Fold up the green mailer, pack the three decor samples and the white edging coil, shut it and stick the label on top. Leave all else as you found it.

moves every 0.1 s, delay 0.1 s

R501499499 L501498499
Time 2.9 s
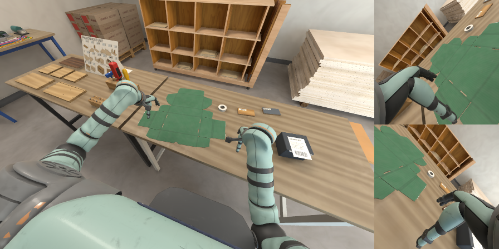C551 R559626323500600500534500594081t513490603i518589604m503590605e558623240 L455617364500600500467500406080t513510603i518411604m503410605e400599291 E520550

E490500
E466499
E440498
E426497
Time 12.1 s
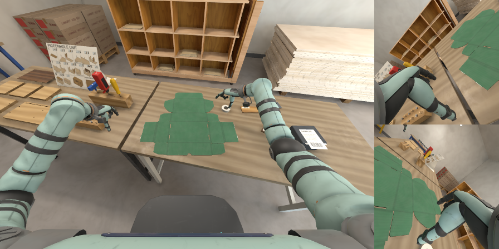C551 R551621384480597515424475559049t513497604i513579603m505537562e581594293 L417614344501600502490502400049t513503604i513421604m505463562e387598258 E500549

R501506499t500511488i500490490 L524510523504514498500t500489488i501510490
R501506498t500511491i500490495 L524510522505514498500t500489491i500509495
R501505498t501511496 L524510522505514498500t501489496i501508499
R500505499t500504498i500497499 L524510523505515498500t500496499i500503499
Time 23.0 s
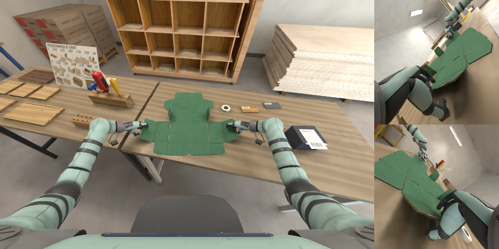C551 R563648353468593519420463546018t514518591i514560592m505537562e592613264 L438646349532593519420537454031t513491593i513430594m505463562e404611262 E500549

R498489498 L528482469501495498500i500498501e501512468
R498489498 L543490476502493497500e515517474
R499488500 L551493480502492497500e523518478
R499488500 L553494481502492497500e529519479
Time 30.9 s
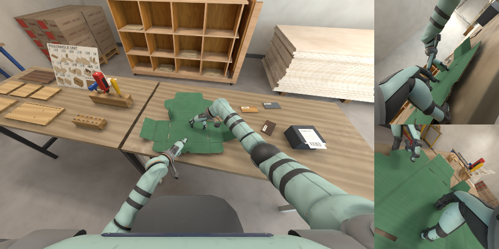C551 R516650362500600501402499521059t512501604i517572605m503573604e566600293 L496648328530582549458557430038t513495595i513427596m505463562e437628228 E500549

Ri500502501 L497491504500501500500t501500500
Rt500504500 L495484508
Rm500501500 L496480513500501500500e492499516
Rt500503500i501503500 L498478517t498498499e490499524
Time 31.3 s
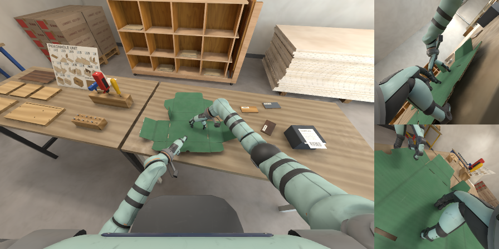C551 R516650362499600501402499521059t512502604i517572605m503574605e566600293 L495645329530582549457558430039t515497595i513427596m505463562e436628229 E500549

Ri501502500 L499480522499500501500t497497499e488498531
L500484526498500501500e486495537
L500489530498500501500t496496499e488493539
Rt500502500 L500495531497500502500e494492536
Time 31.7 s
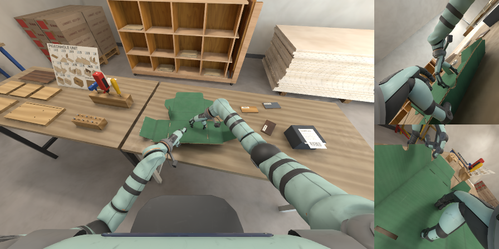C551 R516650362499600501402499521059t512502604i516573605m503575605e566600294 L495637337530582548456557430039t516497595i513427596m505463562e431627242 E500549

L500500531496500503500t495497500
L501505529496500503500
L501509526496500503500
L500511523496500503500t495498500
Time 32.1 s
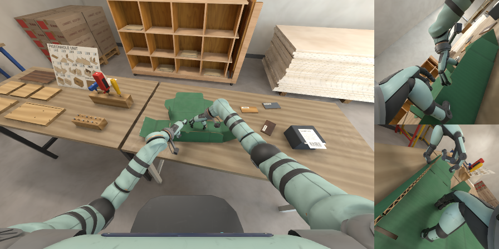C551 R516650362499600501402499521059t512502604i516573605m503575605e566600293 L495636349527586544455551427037t515495594i513427596m505463562e430624256 E500549

L499507515497500502500
hold
Lt496499500
hold
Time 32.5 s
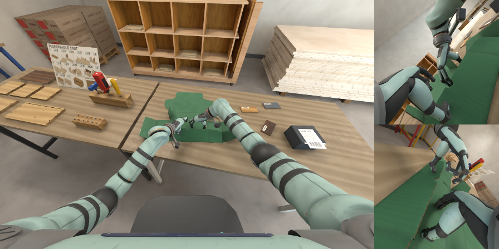C551 R516650362499600501402499521059t512502604i517573605m503575605e566600293 L495639355525588540453547425037t514494594i513427596m505463562e431622262 E500549

L499501499
L498495481504500497500t496499501
L497488462508501495500t497500501
L493487453508501495500t499501501
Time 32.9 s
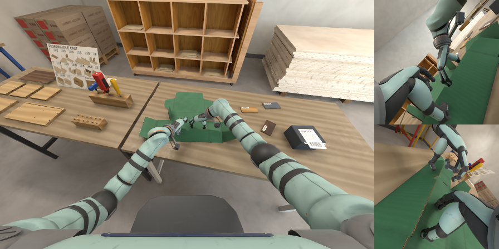C551 R516650362499600501402499521059t513502604i517573605m503575605e566600293 L495637348527586544455551427036t511493595i513427596m505463562e429625252 E500549

L487489454506500496500
L477491461501501499500t502501500
L467494469496502503500
L459503476491503506500
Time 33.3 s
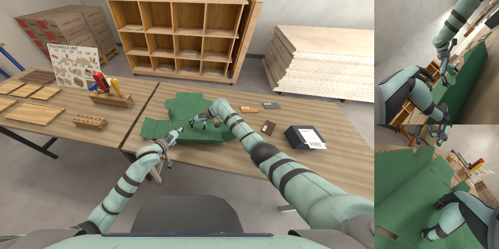C551 R516650362499600501402499521059t512502604i517573605m503575605e566600294 L489632332531582549456558431037t511494595i513427596m505463562e423626238 E500549

L455512480488504508500
L454515482487505509500
L454516482486505510500
L453516481486505510500
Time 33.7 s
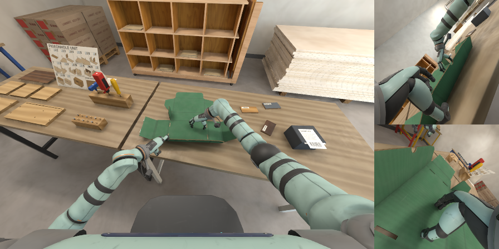C551 R516650362499600501402499521059t512502604i517573605m503575605e567600293 L470636321523591534447541426037t512495595i513427596m505463562e402617234 E500549

L456515483487504509500
L473509490491502506500
L491503497496501502500
hold
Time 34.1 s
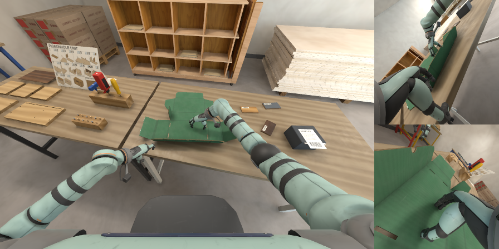C551 R517650362499600501402499521059t512502604i517573605m503574605e567600293 L453642313513598517439522424037t512495595i513427596m505463562e386605233 E500549

hold
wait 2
L501500502
L502500503
hold
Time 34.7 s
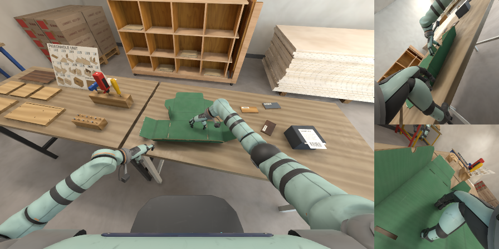C551 R516650362499600501402499521059t512502604i517573605m503574605e567600293 L453642313513598516438521424037t512495595i513427596m505463562e385604234 E500549

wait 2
Lt501501501i500498502m500500502
Lt501504506i501494507m499499515
Lt502510508i503489509m498483534
Lt500512507i504490507m498462540
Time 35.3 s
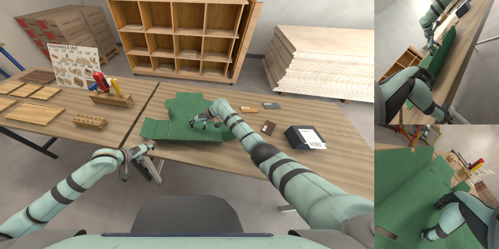C551 R516650362499600501402499521059t512502604i517573605m503574605e567600293 L453642313513598516438521424040t513496597i513424598m505464566e386604234 E500549

Lt501511503i504492502m499453528
Lt499506500m500462511
Lt499503499m500478500
hold
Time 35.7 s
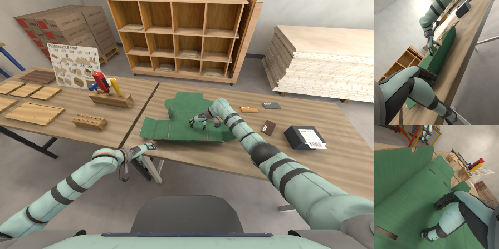C551 R516650362499600501402499521059t512502604i517573605m503574605e567600293 L453642313513598516438521424080t514509604i517411604m503420606e386604234 E500549

L500500503t500495501i501501500m500500499
L499504514500501500500t500491501i500507501m500508500e503503509
L498509527500502500500t500491501i500512501m500513500
L498507534500505500500t500494500i500507500m500505500
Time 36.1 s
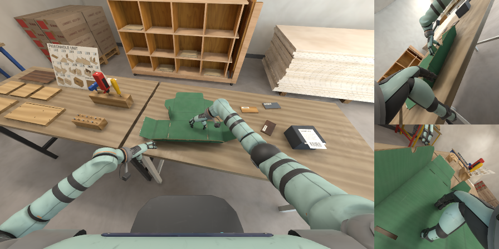C551 R516650362499600501402499521059t512502604i517573605m503574605e567600293 L453643316513598516438521424079t513506604i518414605m503414605e386605236 E500549

L499500537500508500500t500495500i500505500m500505500
L500494537500511499500i500501500m500501500
L502492536501512499500t500488501i500507501m500505500
L509491533501514499500t500480499i500513500m500507499e507490537
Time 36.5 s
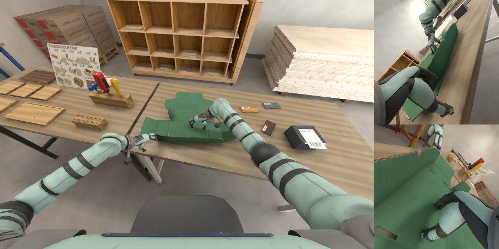C551 R516650362499600501402499521059t512502604i517573605m503574605e567600293 L453644332517598515428522434062t513498604i518423605m503424605e385598256 E500549

L518492529501515499500t500501500i500501500m500499500
L525493521501516499500t500507499
L530494512500517500500t500511500
L532498501500517501500m500496500
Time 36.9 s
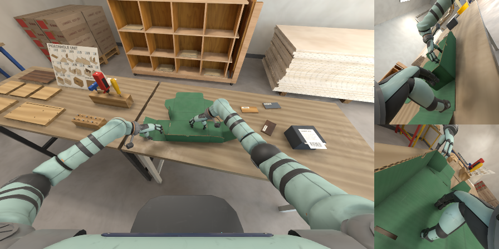C551 R516650362499600501402499521059t513502604i517573605m503574605e567600293 L461641343521597511415524454055t513494605i517426606m503426605e393597271 E500549

L531502491499516502500m500499500
L528507482499514502500i501497500
L523511478499511501500m500501500
L514508484499507501500
